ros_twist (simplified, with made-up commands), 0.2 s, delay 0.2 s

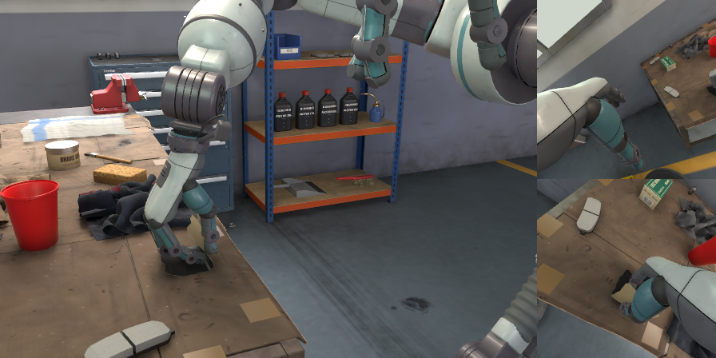R 733 -204 881, -45 6 -89, 89 -9 -45, 1, tips 22 48 151, 29 70 152, 6 70 152. L 653 186 1225, 0 0 -100, -100 0 0, 119, tips 22 14 152, 30 -130 154, 6 -130 154. Camera 985 520 1272, -43 -84 -33, -89 46 0

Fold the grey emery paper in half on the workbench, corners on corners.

right_twist: {linear: {x: 0.012, y: 0.003, z: -0.001}, angular: {x: 0.00, y: 0.00, z: 0.00}}
right_gripper: {position: 0.000}
right_thumb: {thumb_x: 0.001, thumb_y: 0.005, thumb_z: 0.001}
right_index: {index_x: 0.000, index_y: 0.000, index_z: 0.000}
right_middle: {middle_x: 0.000, middle_y: -0.007, middle_z: 0.000}
left_twist: {linear: {x: 0.000, y: 0.001, z: 0.000}, angular: {x: 0.00, y: 0.00, z: 0.00}}
left_gripper: {position: 0.119}
left_thumb: {thumb_x: 0.000, thumb_y: 0.000, thumb_z: 0.000}
left_index: {index_x: 0.000, index_y: 0.000, index_z: 0.000}
left_middle: {middle_x: 0.000, middle_y: 0.000, middle_z: 0.000}
